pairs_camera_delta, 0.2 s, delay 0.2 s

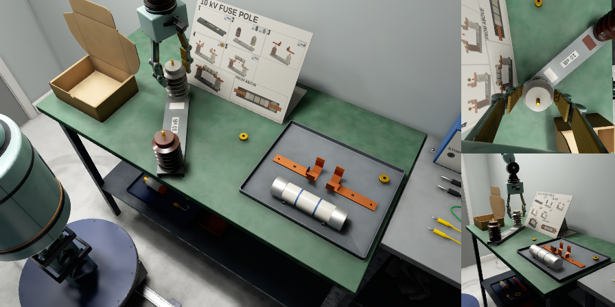R -187 -268 1215, 3 61 79, -74 54 -39, 88. Base. Camera 918, -3 -60 -80

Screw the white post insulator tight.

position x=+0 y=+0 z=+1 rotation rx=+0.0 ry=+0.3 rz=+0.3 grip=-15 | base forward=+0 left=+0 turn_left=+0.0
